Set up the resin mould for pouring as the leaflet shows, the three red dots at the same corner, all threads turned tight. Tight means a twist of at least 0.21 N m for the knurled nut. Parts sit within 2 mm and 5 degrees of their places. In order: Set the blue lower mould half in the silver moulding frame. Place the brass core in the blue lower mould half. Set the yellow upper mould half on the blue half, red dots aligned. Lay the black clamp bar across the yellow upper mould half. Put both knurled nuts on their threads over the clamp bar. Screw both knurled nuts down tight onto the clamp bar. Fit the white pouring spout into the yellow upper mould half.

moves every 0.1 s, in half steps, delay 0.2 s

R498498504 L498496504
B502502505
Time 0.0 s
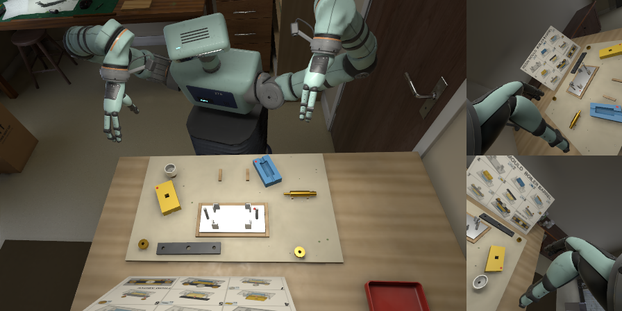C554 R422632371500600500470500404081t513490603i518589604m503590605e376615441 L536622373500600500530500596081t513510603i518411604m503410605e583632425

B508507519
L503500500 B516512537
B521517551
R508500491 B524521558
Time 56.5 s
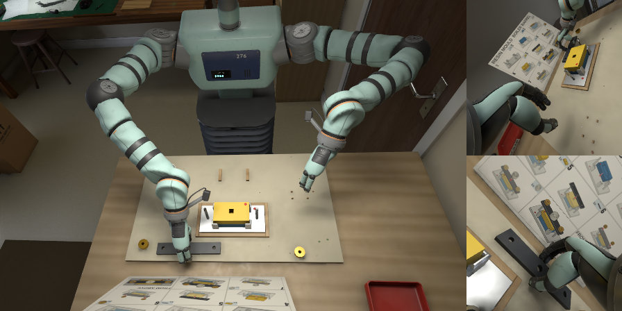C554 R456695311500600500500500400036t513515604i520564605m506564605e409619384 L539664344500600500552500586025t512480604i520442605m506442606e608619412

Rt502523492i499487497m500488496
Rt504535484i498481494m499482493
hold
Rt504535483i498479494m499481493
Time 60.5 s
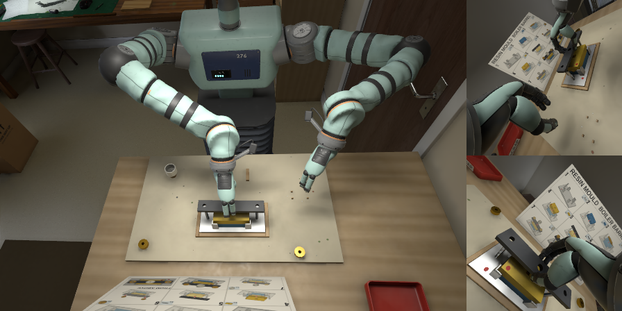C554 R487674332500600499497499400026t514522604i521560605m506560605e426599388 L539663344500600500552500586025t512480604i520442605m506442606e608619412

R495506504
R497508502
R498508501
R498508501
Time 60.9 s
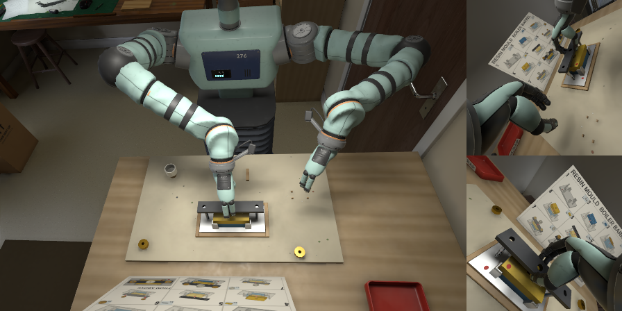C554 R486675332500600498499498400026t514522604i521560605m506560605e425599388 L539663344500600500552500586025t512480604i520442605m506442606e608619412

R497506502
R498506504498500501500
R498506504
R497506502
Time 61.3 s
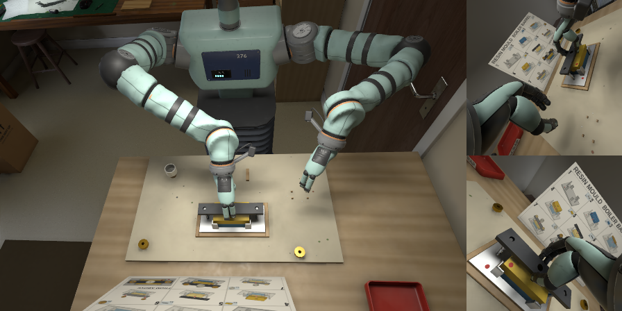C554 R486677332500600498499498400026t514522604i521560605m506560605e425601387 L539664344500600500552500586025t512480604i520442605m506442606e608619412

R498506501
R498506501
hold
hold
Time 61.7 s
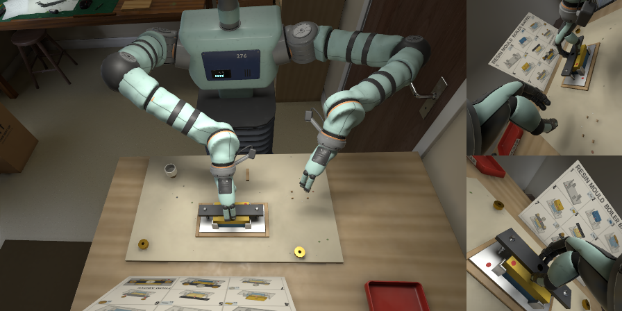C554 R486680332499600498499498400026t514522604i521560605m506560605e426602387 L539663344500600500552500586025t512480604i520442605m506442606e608619412

Rt504528489i497484495m499486495 L495504491500494500500t500503501i500497500m500497500
Rt501510498i499494499m500495499 L491512476500484500500t500507501i500493500m500493500
R497500502t500499500i500501500m500501500 L488522456500468500500
Rt500499500i501501500m500501500 L485530438499456498500
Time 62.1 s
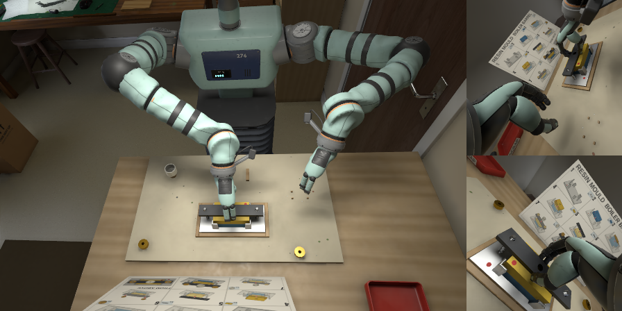C554 R486680332499600498499498400026t514521604i520560605m506560605e426602386 L539665342500600501549500587029t512481604i520440605m506440606e607619411

Rt500499500i500502500m500502500 L482536428499448498500
R497496502t500498500i500502500m500502500 L481540424499446498500
R497482502t500493500i500505500m500505500 L479540422497446500500
R493466501500498500500t499492500i500505500m500505500 L481540424496446498500
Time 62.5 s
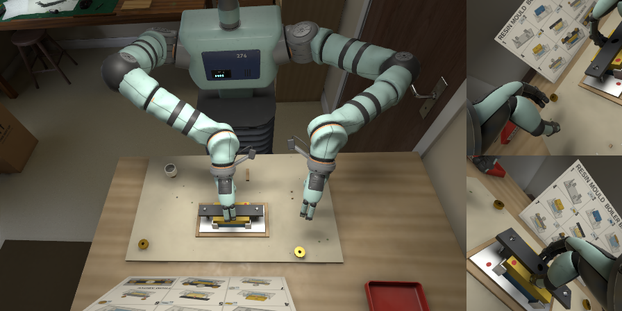C554 R486680332499600498499498400030t514519604i521562605m506562605e426603386 L536671330500600501521499598039t512486605i520435605m506435606e599622400

R473454495500486500500t499495500i500502500m499502500 L484538431496448498500
R449450490500472500500 L484536441496452498500
R424468481502458499500i499499500 L487530464498472497500
R406488474502448499500 L492524486499490498500
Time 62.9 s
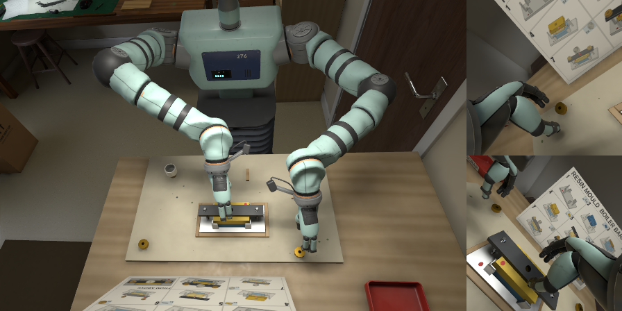C554 R482673331499600498507498400042t513512604i521567605m506567605e422600388 L533682311499600501477499597039t512487605i520435605m506435606e582628388

R401496474503446500500t500501500 L498514497
R401498474501446502500 L501502502
R402498473500446500500
R402498473500446500500
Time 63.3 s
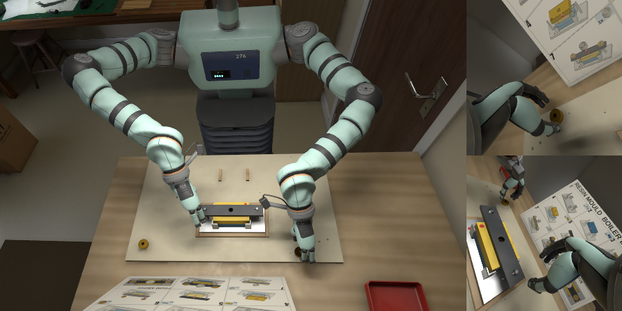C554 R462670325500600499544499410041t513513604i520566605m505566605e399605392 L531687307500600501468499595039t512487605i520435605m506435606e575631384

R401498474501444502500
R402500473501444502500
R408502473500444500500
R419508477500448500500
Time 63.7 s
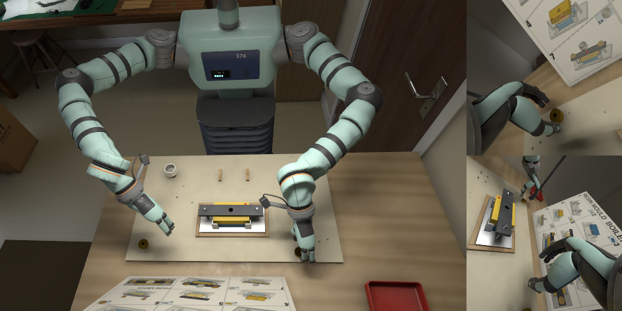C554 R440670319500600500576500436041t513513604i520566605m505566605e386618396 L531687307500600501468499595039t512487605i520435605m506435606e575631384

R442524487500464500500e533552474
R471540495500482503500e526552482
R489552499500494503500e519548488
R497554502e512542493 Le496496498
